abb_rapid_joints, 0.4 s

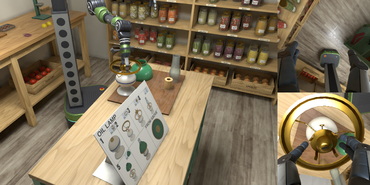R joints 70 23 68 -14 -59 -154, 260 -762 192, 0 10 -100, 4 99 10, 83, tips 0 -51 145, 12 49 147, -12 49 146. L joints 6 45 40 40 -88 80, 718 220 256, 4 0 -100, 0 -100 0, 126, tips 0 75 145, 12 -74 147, -12 -74 147. Torso joints 844. Base. Camera 43 -2011 886, 19 80 -57, 97 -23 0
T_ROB_R: MoveAbsJ [69.9,22.7,68.2,-14.5,-59.2,-153.9], vmax, fine, tool0;
T_ROB_R: g_MoveTo 82.6;
T_ROB_R: Set_thumb [0.0,-50.5,145.2];
T_ROB_R: Set_index [11.5,49.5,146.6];
T_ROB_R: Set_middle [-11.5,49.0,146.4];
T_ROB_L: MoveAbsJ [6.5,45.0,39.9,40.0,-88.4,80.2], vmax, fine, tool0;
T_ROB_L: g_MoveTo 126.1;
T_ROB_L: Set_thumb [0.0,75.2,145.4];
T_ROB_L: Set_index [11.5,-74.1,146.5];
T_ROB_L: Set_middle [-11.5,-74.1,146.5];
Set_torso [844.2];
Set_base [0.0,0.0,0.0];

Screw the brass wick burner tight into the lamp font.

T_ROB_R: MoveAbsJ [69.9,22.6,68.3,-14.3,-59.2,-154.1], vmax, fine, tool0;
T_ROB_R: g_MoveTo 64.1;
T_ROB_R: Set_thumb [0.0,-37.5,145.2];
T_ROB_R: Set_index [11.5,37.5,146.6];
T_ROB_R: Set_middle [-11.5,37.0,146.4];
Set_base [0.0,0.1,0.0];
